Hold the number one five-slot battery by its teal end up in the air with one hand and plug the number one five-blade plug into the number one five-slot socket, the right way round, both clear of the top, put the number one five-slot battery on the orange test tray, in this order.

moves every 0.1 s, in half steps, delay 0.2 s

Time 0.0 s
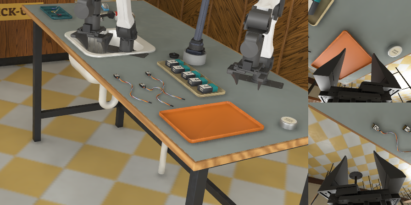C525 R459666713502600501594498466075 L597668665499600501595502467075

hold
R502502498502496502500 L494498504496502500500
R504506496506490504497 L483496509492504498500
R510510493508480506500 L463496522486510497500
R519514485510468509497 L438494540478516497497
R531520478512458509500 L410488559470524500500
R538522472511450511497 L392484572462530504500
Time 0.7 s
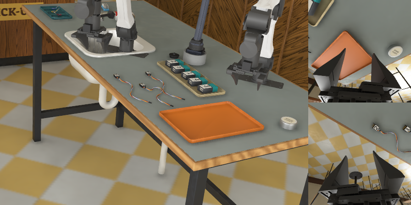C525 R460666713501600502595500469069 L595669666500600501594501465072

R542522470511446511500 L387484582457532508500
R544522471511442513500 L391490588455532511496
R544520471511442513500 L398496596457530516500
R544522471511440515495 L408498603457530520500
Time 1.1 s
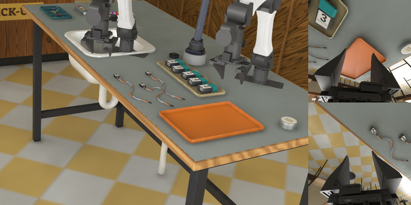C525 R466669710497600506599503490066 L581668680498599489585496448068

R546522471513440515500 L418500607458528526500
R548522473513440515497 L425500612460528530497
R552520473513440515500 L435504614464528536500
R554520473513440515497 L445506615468528538500
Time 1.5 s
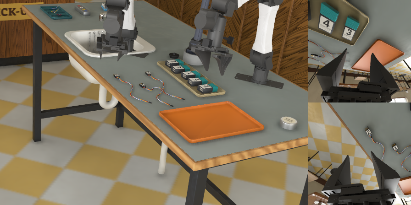C525 R474672705491599508598508516058 L568669698487596476573493432065

R554520475513440515500 L455510616472528540500
R553520477513440517500 L463514614477526543497
R553520479513440517500 L470514604481524543500
R555520481513440517495 L477514589486518539500
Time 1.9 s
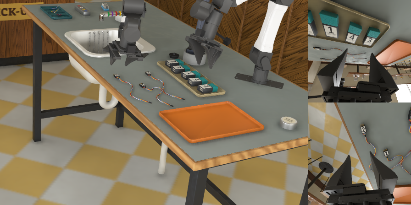C525 R483674702484598509590511541055 L563671718468590469560494420062

R557518481513440517500 L478508565490512535500
R561518482513440517497 L480504541492506528500
R561518484513442519500 L483500521495500522500
R561518486513442519500 L486496507
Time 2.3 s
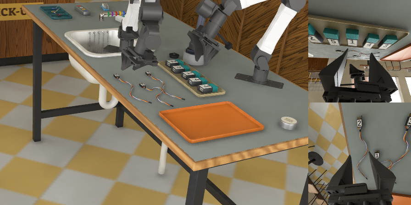C525 R493677699476597508576513564047 L562674733451582471548498412062

R555518487511446519500
R547516489511454517500
R535512490509462515500
R523510489507472512497
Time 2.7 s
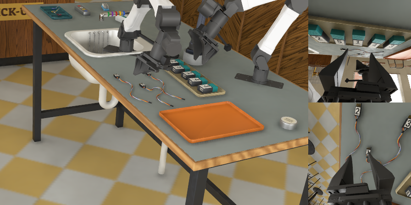C525 R503679698469595505556514581047 L560674735446579471547500412062

R512508493505478510497 L498500500
hold
R500504496
hold
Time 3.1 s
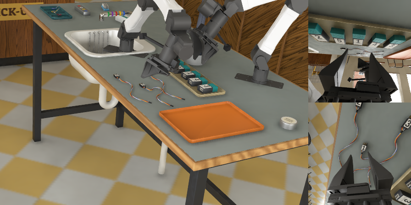C525 R507680697466594503546514588044 L560674734446579470548500412062

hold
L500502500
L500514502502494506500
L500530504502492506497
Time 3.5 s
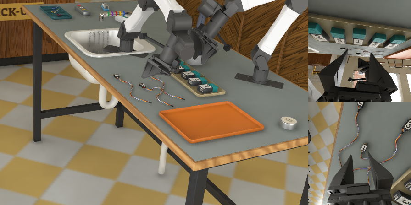C525 R507680697465594502544514589044 L560674734446579470548500412062

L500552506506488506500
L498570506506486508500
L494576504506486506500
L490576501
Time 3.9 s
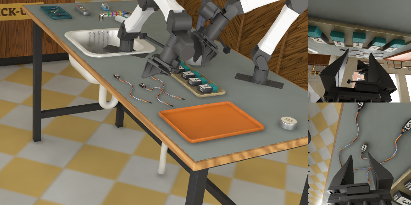C525 R507680697465594502544514589044 L561679735446579470550502413059

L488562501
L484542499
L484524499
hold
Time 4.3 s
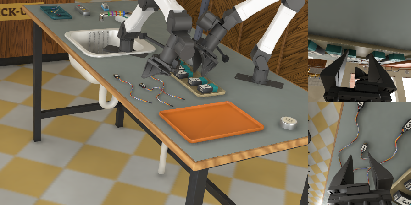C525 R507680696465594502544514589044 L561689736448580470553503415059

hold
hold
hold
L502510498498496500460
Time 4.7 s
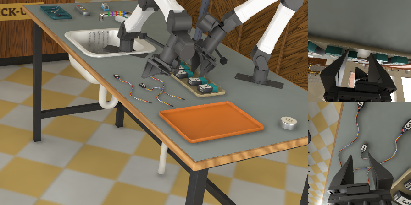C525 R507680696465594502544514589044 L559690736445578470553505415059

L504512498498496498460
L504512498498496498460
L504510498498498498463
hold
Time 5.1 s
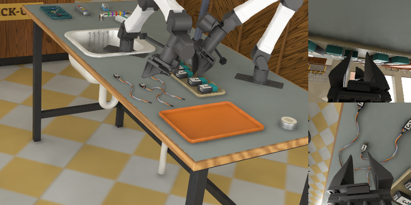C525 R507680696465594502544514589044 L559690736445578470553505415019

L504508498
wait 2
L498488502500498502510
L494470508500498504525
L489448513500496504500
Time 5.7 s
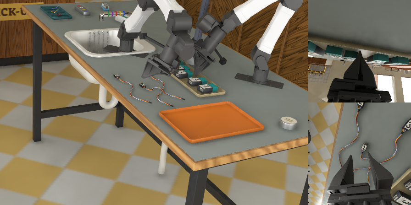C525 R507680696465594502544514589044 L559690736445578470553505415000

L481432519502494506519
L461432508500488508500
L450450491500482508506
L455474481498480504500
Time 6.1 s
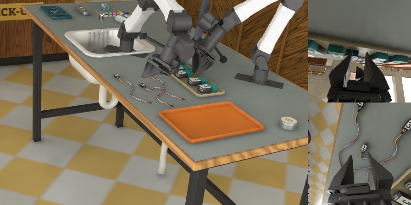C525 R507680696465594502544514589044 L558685738445578471553506415044

L463492478498480502500
L475498481
hold
hold
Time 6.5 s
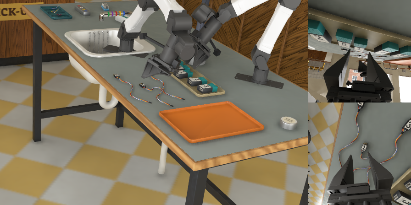C525 R507680696465594502544514589044 L552681737444577468557507418050

hold
hold
hold
L499510488498492498500
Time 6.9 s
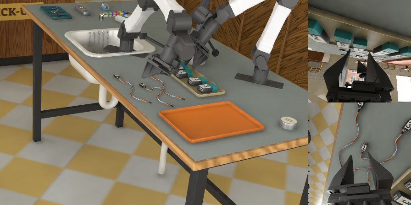C525 R507680696465594502544514589044 L551682736445577466559507420050

L507530486498490494500
L509544484
L509550486498490494500
L507548486
L505540488
L501528488
